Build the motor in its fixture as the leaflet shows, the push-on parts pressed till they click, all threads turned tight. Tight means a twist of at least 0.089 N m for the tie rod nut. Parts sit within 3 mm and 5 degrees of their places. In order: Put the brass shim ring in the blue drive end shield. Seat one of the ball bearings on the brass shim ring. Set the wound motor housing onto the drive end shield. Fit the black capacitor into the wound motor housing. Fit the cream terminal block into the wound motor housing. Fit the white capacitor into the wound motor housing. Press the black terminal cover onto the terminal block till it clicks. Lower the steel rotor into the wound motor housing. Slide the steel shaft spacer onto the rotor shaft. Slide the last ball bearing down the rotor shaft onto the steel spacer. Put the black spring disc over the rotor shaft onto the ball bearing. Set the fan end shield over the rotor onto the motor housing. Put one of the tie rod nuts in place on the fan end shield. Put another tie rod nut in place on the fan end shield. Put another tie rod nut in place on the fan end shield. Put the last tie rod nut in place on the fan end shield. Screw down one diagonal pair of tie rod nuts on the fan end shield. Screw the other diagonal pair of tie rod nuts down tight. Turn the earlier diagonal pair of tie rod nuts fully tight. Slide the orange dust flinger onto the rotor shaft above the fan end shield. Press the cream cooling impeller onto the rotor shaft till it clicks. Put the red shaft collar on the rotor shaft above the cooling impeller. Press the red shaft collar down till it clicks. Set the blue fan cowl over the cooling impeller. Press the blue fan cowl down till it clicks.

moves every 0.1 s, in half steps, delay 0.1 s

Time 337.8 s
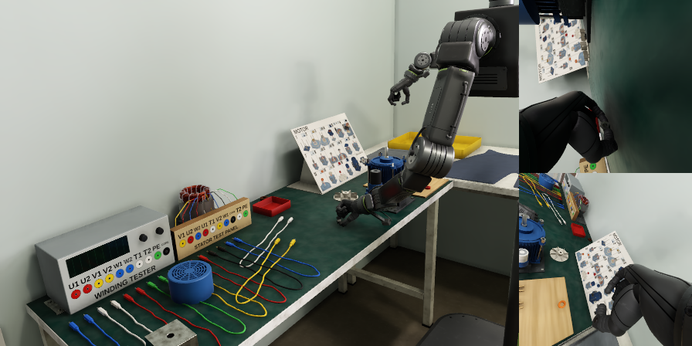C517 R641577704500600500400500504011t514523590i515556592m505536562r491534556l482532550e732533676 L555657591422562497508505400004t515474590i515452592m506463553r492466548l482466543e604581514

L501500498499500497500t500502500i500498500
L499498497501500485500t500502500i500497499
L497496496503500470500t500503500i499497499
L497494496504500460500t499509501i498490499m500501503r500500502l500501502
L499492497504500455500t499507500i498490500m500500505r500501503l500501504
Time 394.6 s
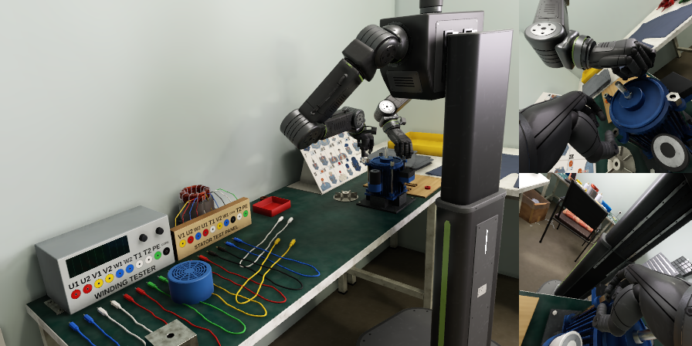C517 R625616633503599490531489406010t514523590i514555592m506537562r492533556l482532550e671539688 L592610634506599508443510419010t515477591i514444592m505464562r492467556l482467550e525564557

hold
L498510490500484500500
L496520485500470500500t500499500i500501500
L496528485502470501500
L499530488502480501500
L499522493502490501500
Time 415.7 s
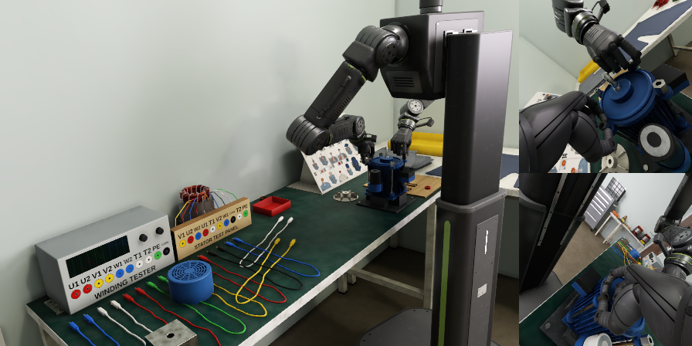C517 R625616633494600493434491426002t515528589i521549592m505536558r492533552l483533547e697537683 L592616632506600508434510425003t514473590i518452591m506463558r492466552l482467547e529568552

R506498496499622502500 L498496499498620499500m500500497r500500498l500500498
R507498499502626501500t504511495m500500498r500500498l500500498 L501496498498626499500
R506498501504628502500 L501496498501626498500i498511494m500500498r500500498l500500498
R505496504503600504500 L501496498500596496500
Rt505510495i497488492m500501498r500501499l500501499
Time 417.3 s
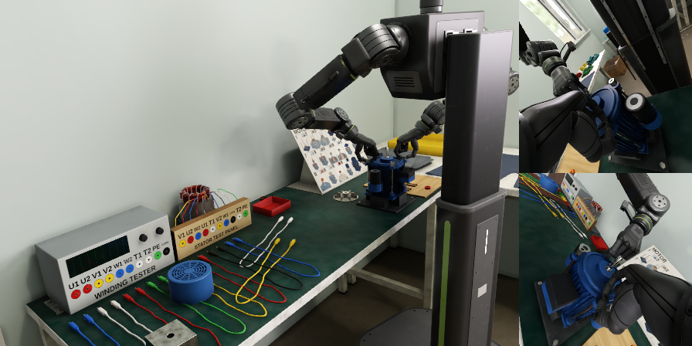C517 R625615633490599502403489520004t517528590i517551593m505537553r492535548l482534543e721553653 L592616632511599499402511518004t516473590i515450593m506462553r492466548l481466543e522555583

R499502497500436500500t500497499i500502499 L498500499499436502500t500503500i500498499
R499500497500400500500t500497500i500503499 L497500496500400500500t500503500i499496499
R496498498500382500500i500503500 L497500496501384498500t500501500i499496500
R496496500499380502500 L497498496503380499500i499496501
R496496503499380502500 L500498496503378499500i499497501
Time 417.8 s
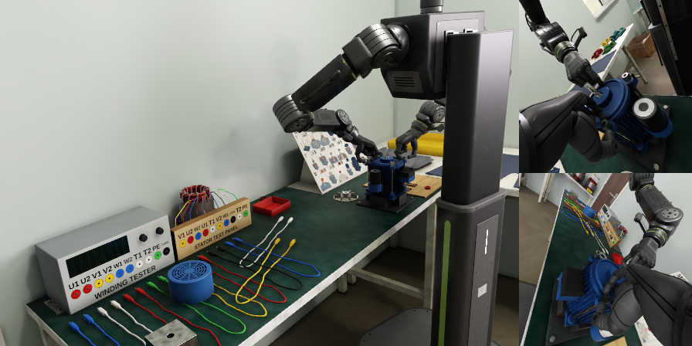C517 R626616633491600498402490481009t517524590i517554592m505537553r492535548l482534543e715546666 L592616632509600501402509481009t516477590i515447591m506462553r492466549l481466543e519555572

R498496504500376500500r500499501l500500501 L502498496503374499500
R499496502500370500500t499500500i499500499m500499504 L502498496503368499500i499498501
R499496497498362499500i498500499m500499506r499499505l501499504 L499498497504362500500
R499494493496358500500t498500500m500499507r499500504e355502541 L495498496504356502500t499500501m500501504r500500502l500500502
R499494493496358500500i498500500m500500505r500500503l501498503 L494498495504354502500i500501500m500500505r500499504l501501503e704588424
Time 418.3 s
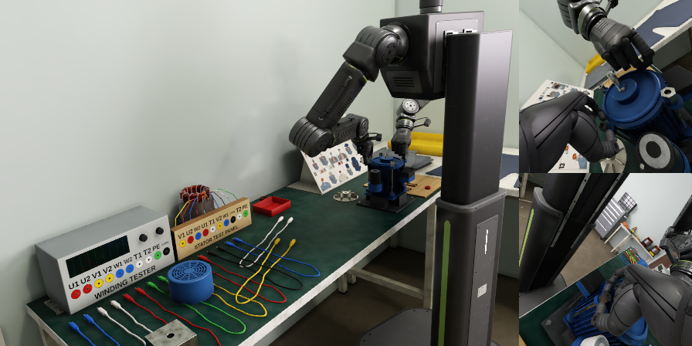C517 R625616633496600492463491408010t516524590i516555592m505536556r492534549l482534544e691537685 L592616632504600508463509408011t516476590i514444592m506462553r492466549l481466543e534571549

R500496496498388499500r500500502l500500504 L495498493504384502500i500501499m500500505e679562447
Rm500501502l500500503 L495498491501430503500m499500505r500500503l501502503e617534470
R501498498501472498500r500500502 Li500501499
Rm500500501r500500502 Lm500501503r500500502l500501502
hold
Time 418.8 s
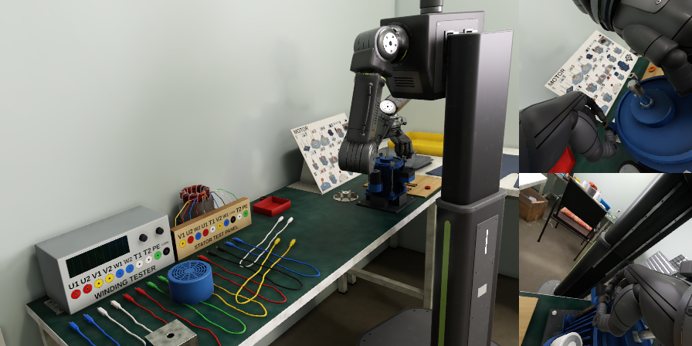C517 R625616632503599490530490405010t515524590i515555592m505537562r492534554l482533549e670538688 L591616632497599510532510406010t515476591i514445592m505463561r492466553l482468548e563583538

Lm500500501r500500502l500500501
Rt500503501i500496500 Lt500497500i501504500l500499502
R499498497t500504501i501495500 L504500497t500495500i501505500e509500495
Ri501495500 Le515500492
R499498497500502500500t500503500i501494500 L503500499500502500500i500505500e518500491
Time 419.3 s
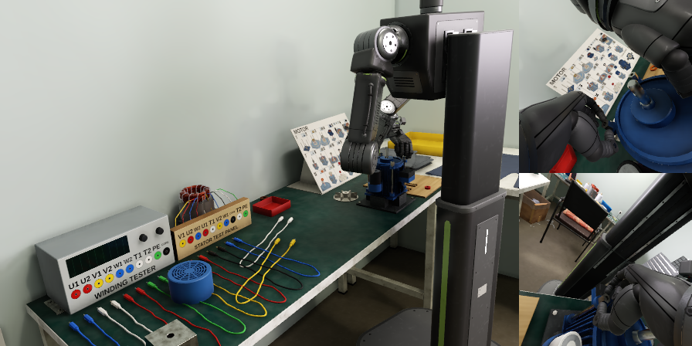C517 R625616632503599490531490406006t515526591i515553592m505536562r492534555l482533550e669538688 L591616631497599510533511406006t515474591i515448592m505464562r492466555l482467550e564583538

R501500498500516500500i500499500 L500500500500516500500i499500500e495498493
R501500498500556500500t500500498i500497498 L500500500500558500500t500500498i500503498l500500499
R500500500500598500500t501505496i501493495m500500498r500500498l500501498 L502500501500600500500t501495496i502507496m500500498r500500498l500500498
R501500503500628500500t501509494i502489493m500500497l501500498e630488479 L501498503500628500500t501491494i502511493m500500497l501500498
R503500504500636500500t501510495r500500497 L500498500500636500500i502510494r500500497l501500498
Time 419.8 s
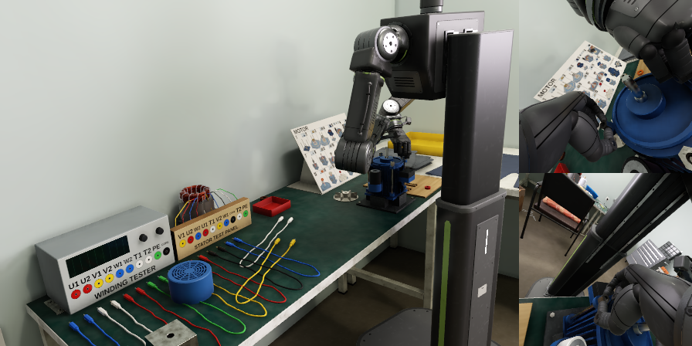C517 R625616632502599490514490402004t514527590i515550592m505536562r492534555l482533550e678538688 L591616632498599510515510402004t515473590i515449592m505464562r492466555l482467550e556581538

R503498504499632502500t501511495i502488494m500500497l501500498 L498498499501630498500t502488495i502511495m500500497l501500498
R504496500498624504500m500500497r500500498e623514440 L497496501499622497500r499500498
R505496498496618503500t501510496r500500498l500500498 L497496501499618497500m500500497r499500498l500500498
R506498496496620503500m500500497r500500498l500500498 L499496502498618499500r500500498l500500498
R506498496499624502500t503511495r500500498 L499498502501622498500
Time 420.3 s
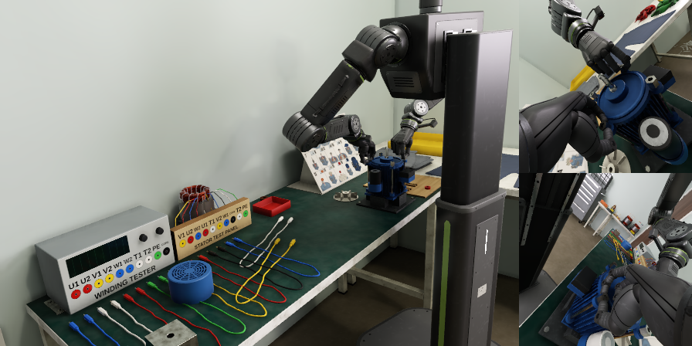C517 R625616633493600494423491437002t514528590i521548592m505536557r492534551l483533546e704539678 L592616632507600507424510436003t514473590i516451592m505464557r492466552l483467547e525564558

R505498498502630501500 L500498500499628497500m500500498r500500498l500500498
R505498503503620504500m500500498r500501498l500501498 L500496500499616497500
R503496504503582504500 L502496501499580497500
R503496504503544504500t505511494m500501498 L500496500i502511493m500499498r500499498l500499499
hold
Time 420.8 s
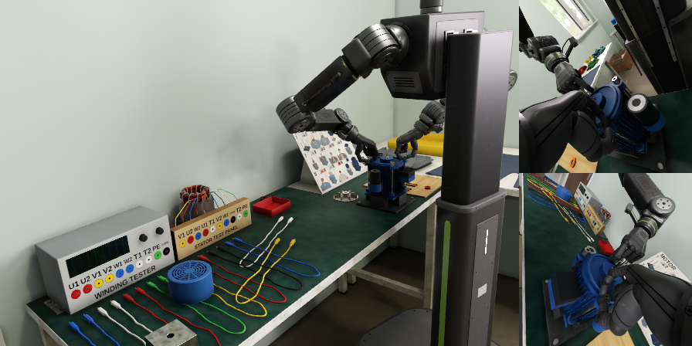C517 R625616633490600500401490513001t513528590i522548592m505537554r492534548l482534544e720552656 L592616632510600499401510512002t516473591i515451592m505464555r492466549l482467544e523557581

Rt504510495r499501499l500501499
Rt504511494i496489492
Rt503510495 Lt500491495i500510494r500499499l500499500
Rt501504498i498494497 Lt500496498i500504498
R503498499500498500500t499500500i503499500r501499501l500499501 Lt500501500i501500500r500501500l500501500
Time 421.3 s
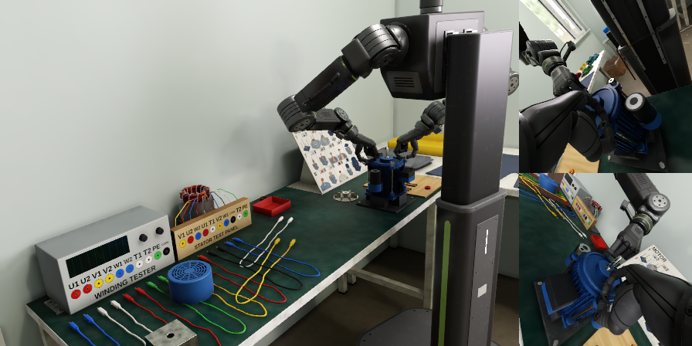C517 R625616633490599502403490520003t516528590i518548592m505537553r491535547l482535543e720553653 L592616632510599498402510518003t515472591i517451592m505463553r492465547l482466543e523557582

Rt498499500i503500500 L500498500500498500500i501499500r500501501l500501500
R503500499500494500500t499498500i502501500 L500498500500494500500t500502500i500498500
R502500496500462500500t499497500i501501499 L499500497500462500500t500503500i500498499
R500502496500420500500t500496500i501505499m500500502r500500501l501500501 L499500497500422500500t500504500i500497499
R497500496500390500500t500498500i497506499m500499505r500500502l500500502 L498500495500392500500t500503500i500497499
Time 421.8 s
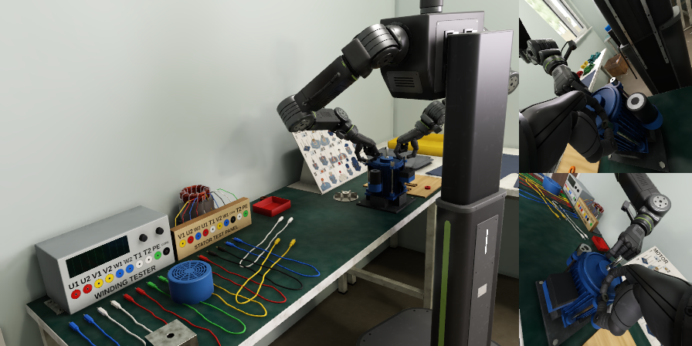C517 R625616633490599501402490514006t515526591i522551593m505537553r492534548l482534544e720552655 L592616632510599499401510512006t515474591i517448592m505463553r492466548l481466543e523557581

R496496500501380503500r500499502l500500502 L497500496503380499500t500501500i499496500m500500501l500500501
R495496502499380502500i497502500l500500502 L500498496503378499500
R498496504499378502500i497500500m500500502r499500502 L502498496504376497500
R500498504500374500500i497499500m500500503r499500502l500500502 L502498496504372497500i500497502
R499496502500366500500m500500504 L500498496503366499500
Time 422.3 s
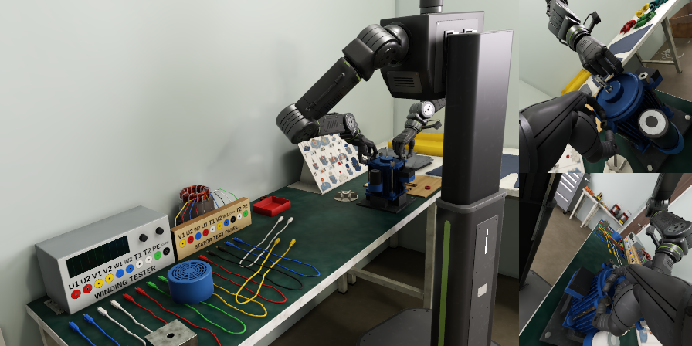C517 R625616632492600494423490436010t515524591i519556592m505536558r492533551l482534546e705540678 L592616632507600506424509436010t515476591i517445591m505463554r492466548l481466544e523562560

R497494496497360501500i498499500r500500502 L498498495504360502500
R499494493497356501500l500500501 L496498494504354502500i500501500m500501502r500500502l501500501
R499494493496366500500i499500500r500500502l500500501e358508522 L495496493504362502500i499502499m500501504r500501503l501501502e706572434
R500496496498406499500i499500500r500500502l500500501 L495498493502402501500i498502499m500501506r500501503l501502503e657544461
Lm500500505r500500505l500501504e591520482
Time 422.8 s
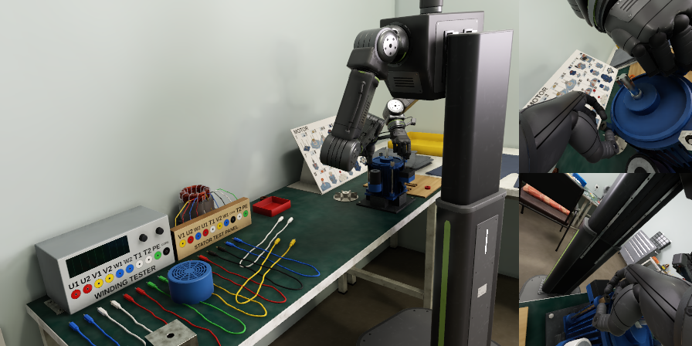C517 R625616632500599490510490401010t515524591i515555592m505536562r492533553l482534548e677538688 L591616632500599511511510401010t515476591i516444592m505463556r492466550l482467545e555581540

Rl500500501 Lm500500504l500500503
Rr500500501l501499502 Ll500499502
L502500496499498502500m500500502r500500502
Rm500500501l501499500 Ll500500501
hold
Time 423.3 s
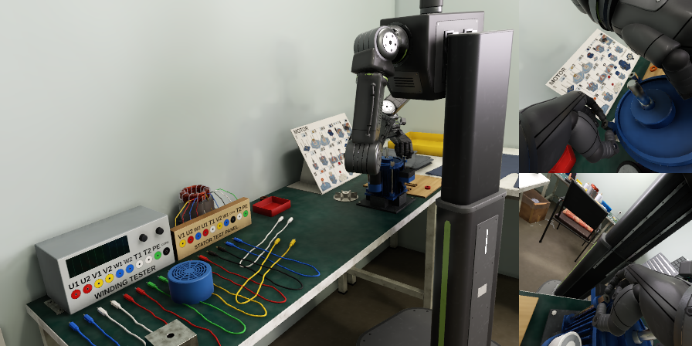C517 R625616632503599490531489406010t515524591i515555592m505536562r492533555l482533550e669538689 L591616632497599510533511406009t515476591i515445592m505464561r492466554l482467549e566583537

hold
hold
Rl500500501
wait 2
Rt499503500i500496500 L500498500500502500500t499497500i500503500
Rt500505500i501495500 L500498500500504500500t499495500i500505500
R501498498500502500500i501495500 L500498500500506500500
Ri501494500 Lt500497500i501505500
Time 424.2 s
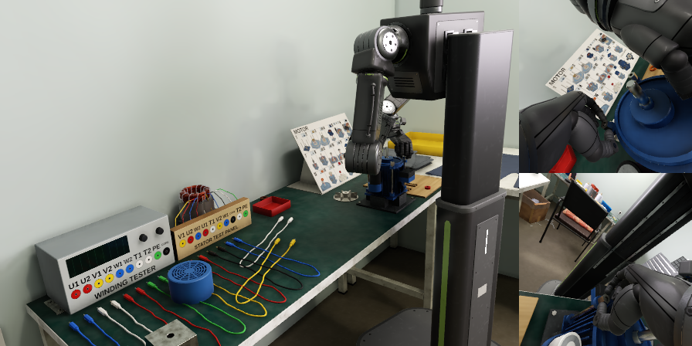C517 R625616632503599490531489406008t514525591i515553592m505536563r492533556l482533550e669538689 L591616632497599510533510406007t515475591i515446592m505464562r492466556l482467550e566583537

Rt500497500i500497500 Lt501503500i501505500
R501500498500502500500t500502498i500496497m500500499r500500499l500500499 L499498497500502500500t500502499i500501499
Rt501507496i501492495m500500497r500500498l500500498 Lt501497498i501504497m500500499r500500499l501500499
R500500500500510500500t501511494i502489493r500500497 L501500498500510500500t501491496i502508495m500500497r500500497l501500498
R500498500500548500500m500500497l501500498 L501500498502548501500t501489495i502511494
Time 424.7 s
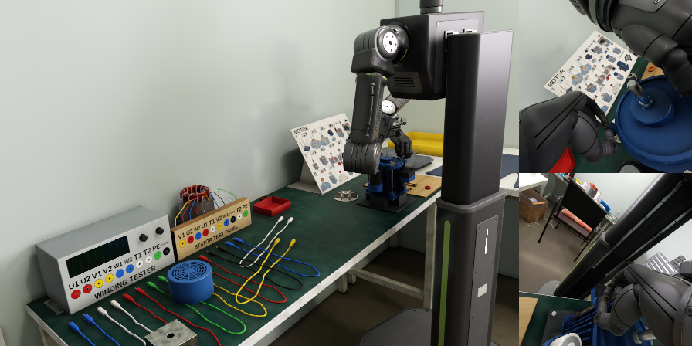C517 R625616632503599489530489405003t514527590i515549592m505536562r492533555l482533550e670538689 L591616632497599510530510405004t515474590i515450592m505464562r492466555l482467550e565583538

R500498500500592500500t501511495i502488493m500500497r500500497l501501498 L502500501502592501500m500500497l501500498
R501500503500624500500e625488481 L502500501500622500500t501489495i501512493m500500497r500500498l501500498e320434554
R503500504500636500500i501488493m500500497r500500498l500500498 L502498501498634499500t502489495r500500498
R505500503500632500500r500500498l500500498 L500498500498632499500m500500497r500500498l500500498
R504498500497626501500 L500498500499624497500t504489495r500500498l500500498
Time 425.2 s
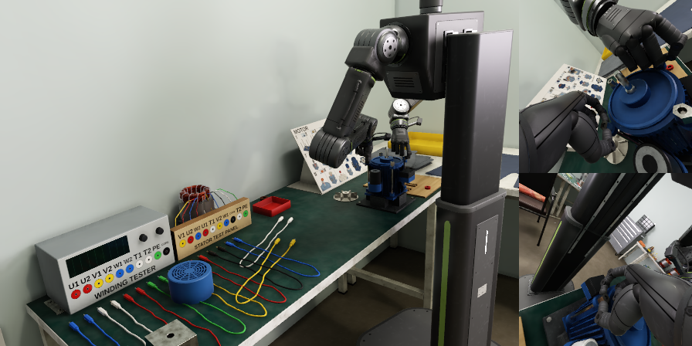C517 R625616633497600491469491405002t513528590i521548592m505536557r492533551l483533547e688536686 L591616632502599510469510406002t512472590i519452591m505464558r492466552l483467547e540575545

R503498499496620503500t503510496m500500498r500500498l500500498 L499498502499618497500
R503496499496618503500 L498498504501616498500t505489495m500500498r500500498l500499498
R504498500499620502500 L498498504501618498500
R506498501502626501500t502511495m500501498r500501499l500501499 L499498502501622498500
R506498501504624502500 L502496501499618497500t504489495i497511493m500499498r499499499l500499499
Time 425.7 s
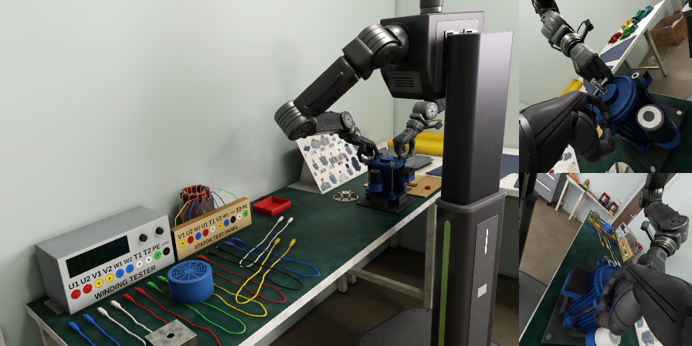C517 R625616633492600495407490464003t514528590i518548592m505536554r492533549l482533544e712544670 L592616632509600504407509464002t513472590i521452591m505464554r492466549l482467544e520558568

R505498503503590504500 L502496501499586497500
L501496503
R504498502501520503500r500501499l500501499
Lt503489494i502512493r500499499l500499500
L500498500500502500500
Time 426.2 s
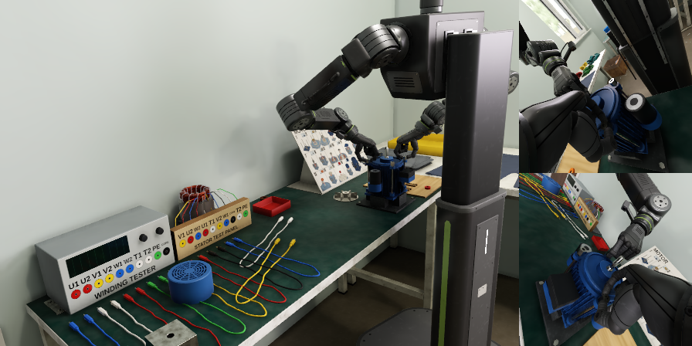C517 R625616633490599501402490519003t515528590i518549592m505537553r492534548l482535543e720553654 L592616632510599498402511518003t515472590i515451592m505463553r491466548l482466543e523556583

L500498500
Rt502510495r499501500
Lt502490495i499513492r500499499
Rt501505498i500493497 Lt501495498i498507496
R502498501500498500500t499500500i500499500r501499500 L500498500500498500500t501500500i501500500r500501500
